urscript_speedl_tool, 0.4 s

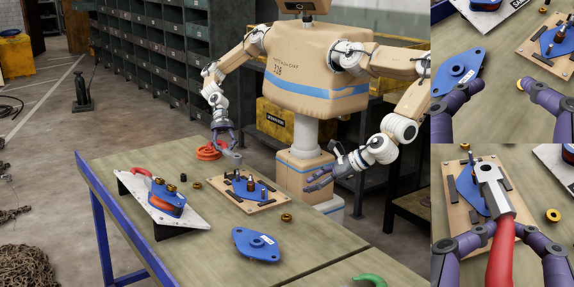R 13 700 1660, 9 57 -81, -99 -3 -13, 10, tips 0 -13 145, 0 14 146. L 251 639 1232, -77 57 28, 34 -1 94, 42, tips 0 30 146, 0 -29 147. Base. Camera 807, -1 37 93, 100 4 0

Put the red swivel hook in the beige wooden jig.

speedl(in_tool([-0.056, -0.002, 0.041, 0.01, -0.04, 0.01]), a=5) # right
rq_move(255) # right
set_thumb([0.000, 0.000, 0.000]) # right
set_index([0.000, 0.000, 0.000]) # right
speedl(in_tool([0.000, 0.000, 0.000, 0.00, 0.00, 0.00]), a=5) # left
rq_move(170) # left
set_thumb([0.000, 0.000, 0.000]) # left
set_index([0.000, 0.000, 0.000]) # left
set_base([0.000, 0.000, 0.000])
